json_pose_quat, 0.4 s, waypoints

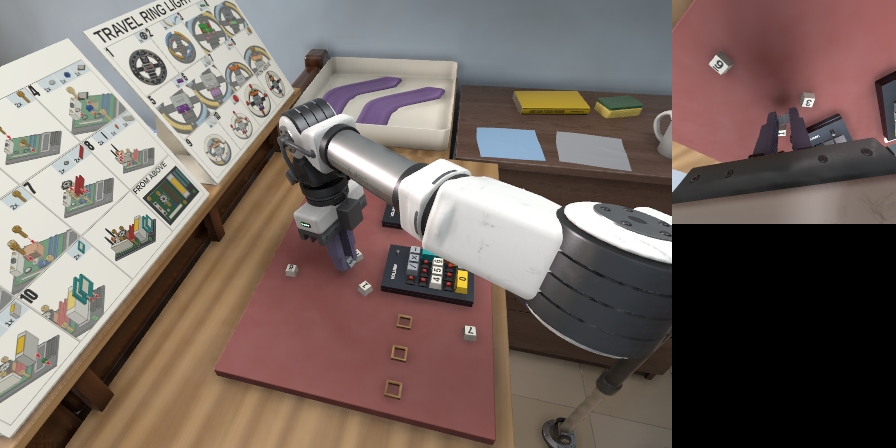R 740 54 922, -19 7 -98, -34 -94 0, 17. Camera 606 467 1387, 25 -70 -67, -96 -29 -6
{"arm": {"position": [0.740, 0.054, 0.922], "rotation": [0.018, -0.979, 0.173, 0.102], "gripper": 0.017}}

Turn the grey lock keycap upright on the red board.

{"arm": {"position": [0.751, 0.065, 0.912], "rotation": [0.055, -0.941, 0.165, 0.292], "gripper": 0.000}}
